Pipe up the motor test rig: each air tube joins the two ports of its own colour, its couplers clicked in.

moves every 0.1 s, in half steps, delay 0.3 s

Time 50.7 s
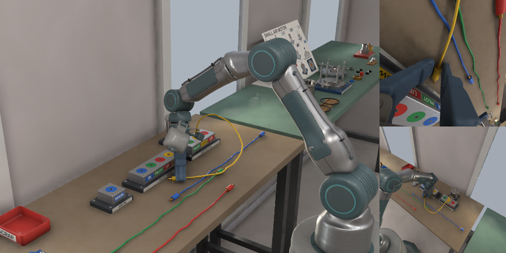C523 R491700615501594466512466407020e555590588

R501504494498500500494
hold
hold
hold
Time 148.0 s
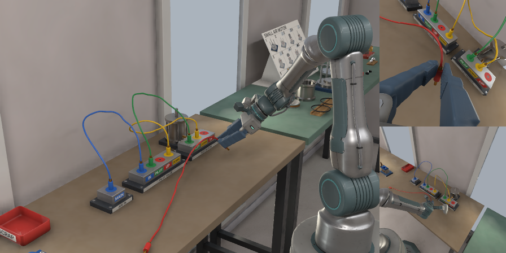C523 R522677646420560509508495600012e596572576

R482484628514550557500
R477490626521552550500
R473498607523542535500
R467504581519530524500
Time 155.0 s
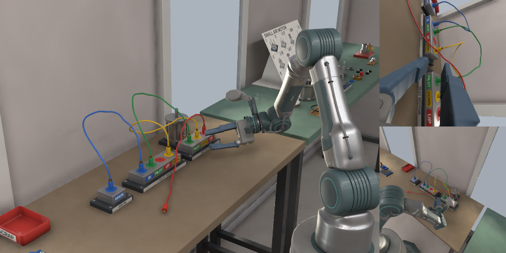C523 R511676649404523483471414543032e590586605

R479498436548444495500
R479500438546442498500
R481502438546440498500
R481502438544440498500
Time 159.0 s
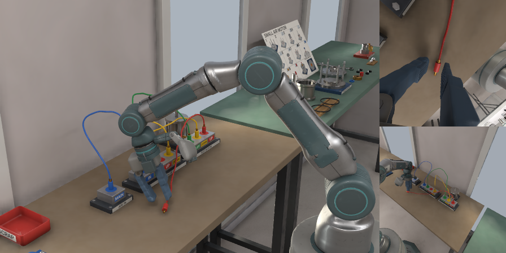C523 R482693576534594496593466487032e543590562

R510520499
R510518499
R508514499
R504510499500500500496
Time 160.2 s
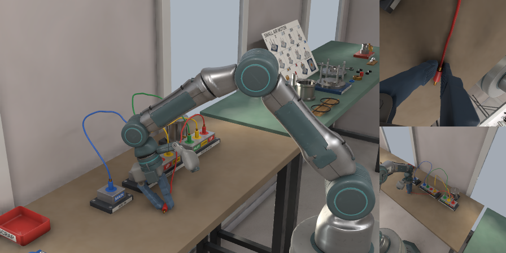C523 R483701576534594496593466489013e542592563

hold
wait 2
R506488499500500502500
R506470503505498505500
R504448512521492507500
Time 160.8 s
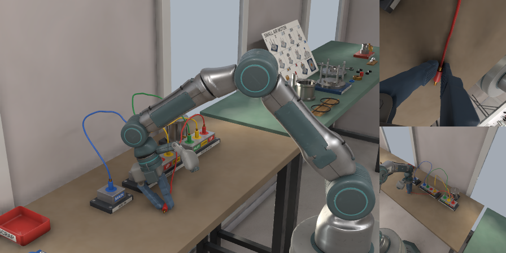C523 R483701576534594496593466489012e541592563

R505440522539486505500
R504442532555480502500
R504450542564476499500
R505456548568474498500
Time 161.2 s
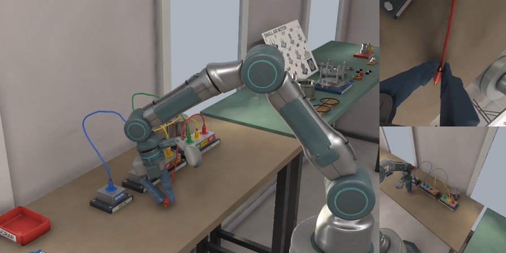C523 R484693579531595509595471489012e547587559

R503460550570474498500
R503464552569472500500
R501466552567470503500
R500466555565466505500
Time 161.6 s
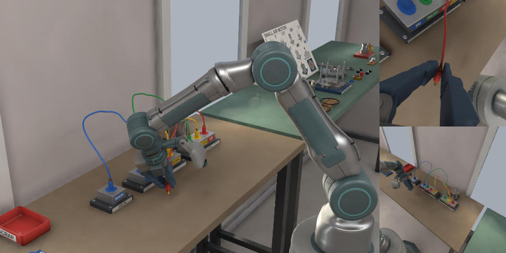C523 R485684588525580554596474493012e550584551

R498466557563462505500
R498470561559456506500
R497472563556452508500
R495474565548450511500
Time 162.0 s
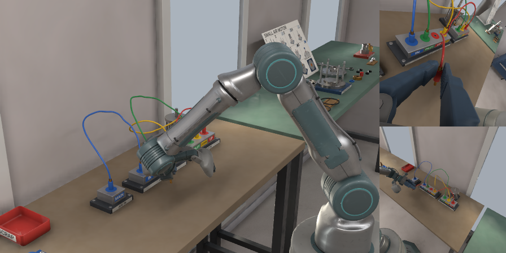C523 R485678599506548587597478505012e551584546

R493478568538448515500
R492484570527448518500
R490490570515448522500
R486494571505452523500
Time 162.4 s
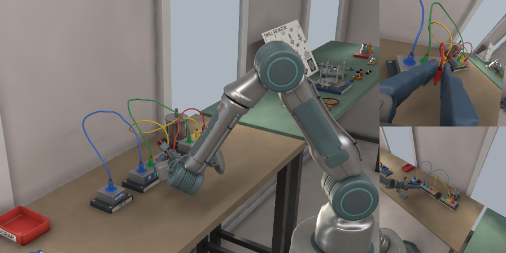C523 R483673611472517594593480531012e553583550

R484500571499454524500
R477506570495464523500
R475508564494476517500
R474506548497488510500
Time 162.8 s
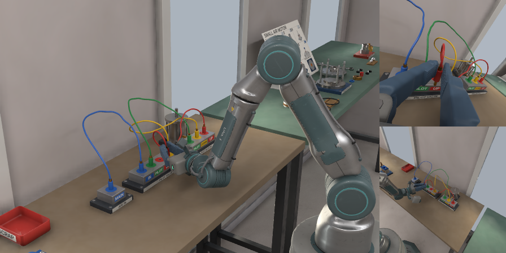C523 R480672625440504580579491560012e555583563

R482500529501498506500
R492498513
hold
hold
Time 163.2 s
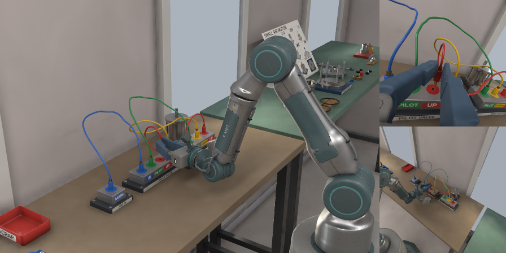C523 R474674635431500573573500569012e552587573

hold
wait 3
R502484498
R502466498
R504440497
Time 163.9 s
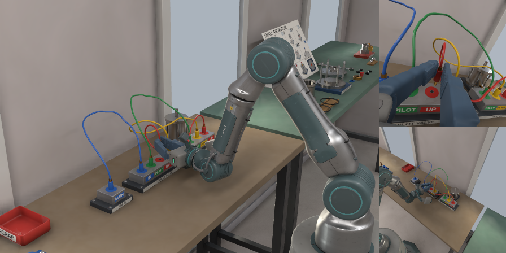C523 R474674636432500573573500568012e552587573

R506420497
R509400495
R513386490
R516380488
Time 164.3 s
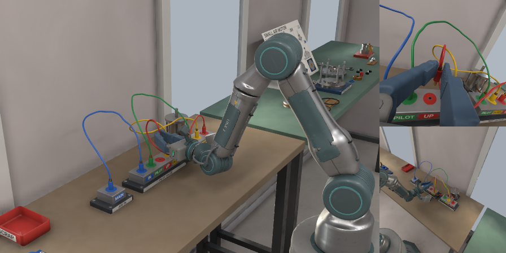C523 R474664636432500573573500568012e560581570

R520382485
R520398485
R520418485
R515446490
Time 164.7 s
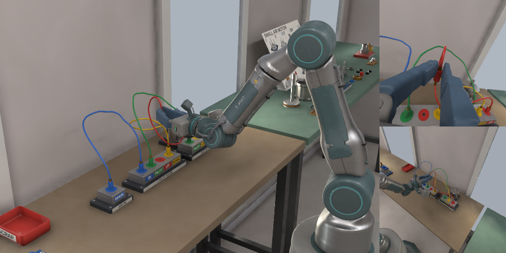C523 R477642634432500573573500568012e580572560

R509470493
R502510500
R494546503
R489590508
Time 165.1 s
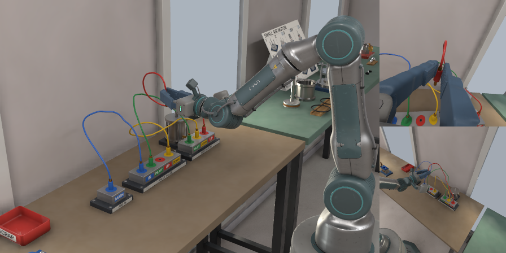C523 R480630632432500573573500568012e591569555

R485616510
R484630512
R484628512
R487612510
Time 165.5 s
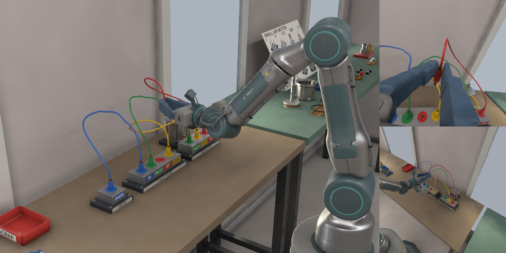C523 R478645633432500573573500568012e578573561

R491592507
R495562505
R498538502
R500516500
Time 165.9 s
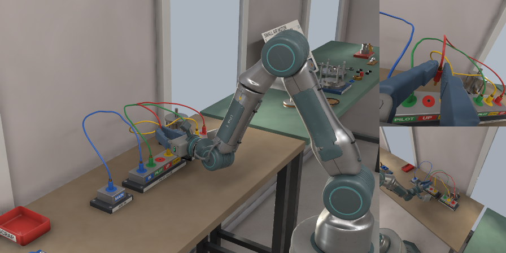C523 R475669635432500573573500568012e556584571

hold
hold
hold
hold
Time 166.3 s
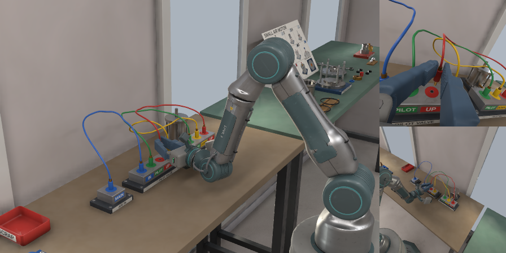C523 R474674636432500573573500568012e552587573

hold
hold
R502506498
R502516498
R499522496
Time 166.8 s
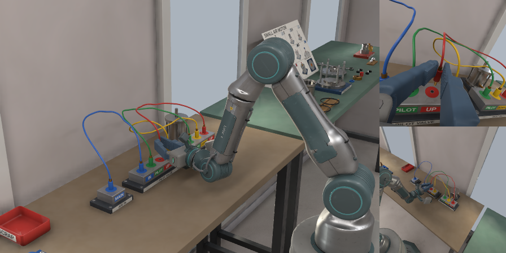C523 R474674636432500573573500568012e552587573

R500520498
R502518498
R502516500
R502522500498500498500
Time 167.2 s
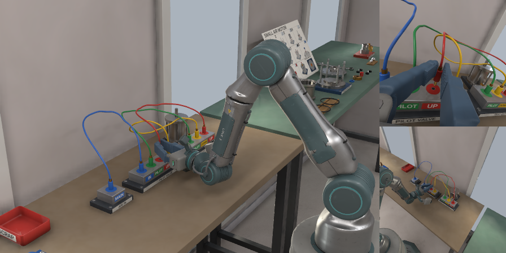C523 R474678636432500573573500568012e548590575

R502528500
R500534500495500495500
R500534500
R500534500
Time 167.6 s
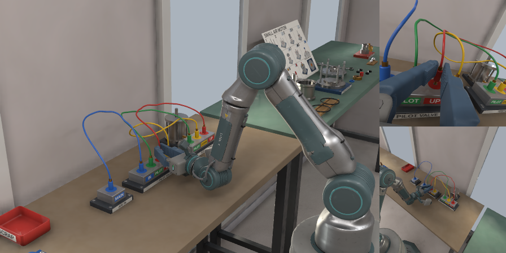C523 R474681636432500573573500568012e546592576

R500528500
R502514500497500494500
R502504500499498496500
R502498498500498498500
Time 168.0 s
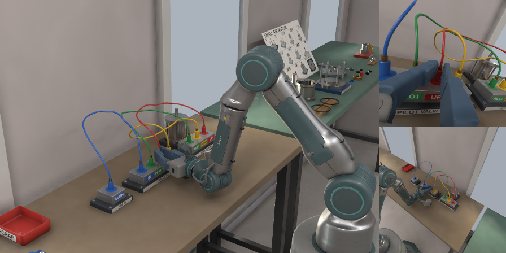C523 R474683636432500573573500568012e544593577

R502492500
R502492498500500500500
hold
hold
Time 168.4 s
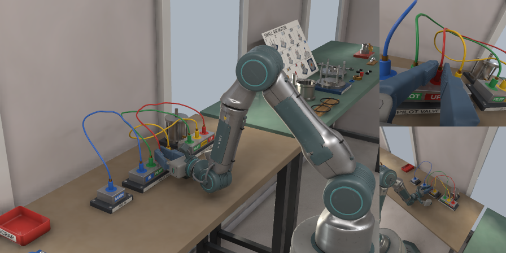C523 R474683636432500573573500568012e545593576

R504496497500500500500
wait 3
R504496497500500500510
R504496497500500500509
hold
hold
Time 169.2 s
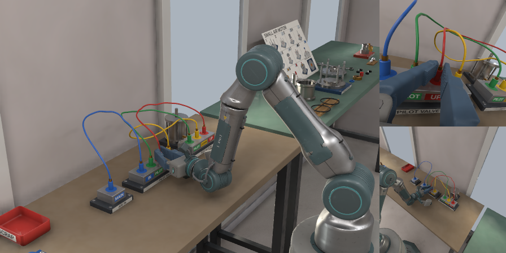C523 R474683636432501573573500568012e545592576

hold
R510496488
R523492475
R542484456500500502500
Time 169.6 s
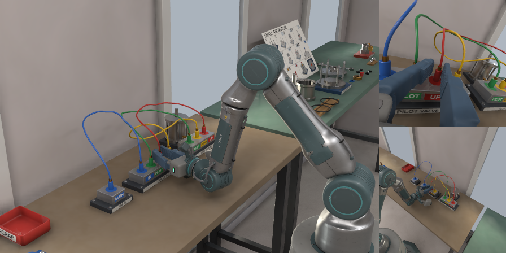C523 R474682635432501573573500568021e546592576

R554476442
R556462438
R551444444
R537434461
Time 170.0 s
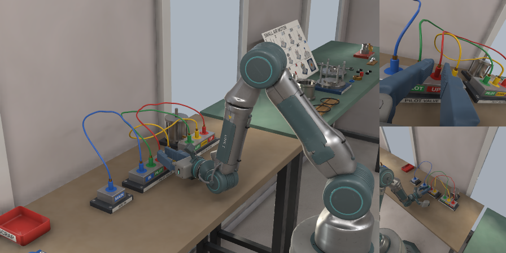C523 R481680628432500573573500568021e549589572

R521434477
R509450491
R503466495
R502482498
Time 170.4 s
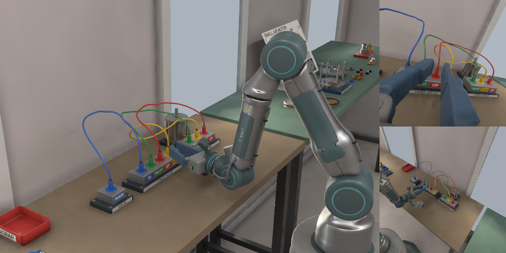C523 R489669620432500573573500568021e562579563

hold
hold
hold
hold
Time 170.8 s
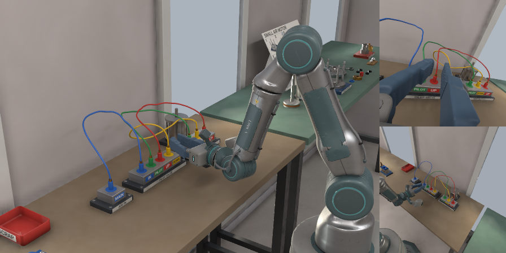C523 R489664619432500573573500568021e567576561

hold
hold
hold
hold
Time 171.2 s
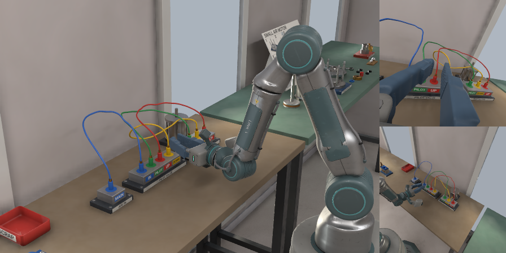C523 R489664619432500573573500568021e567576561

hold
hold
hold
hold
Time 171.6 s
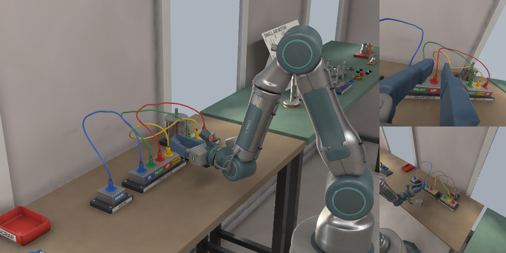C523 R489664619432500573573500568021e567576561

done
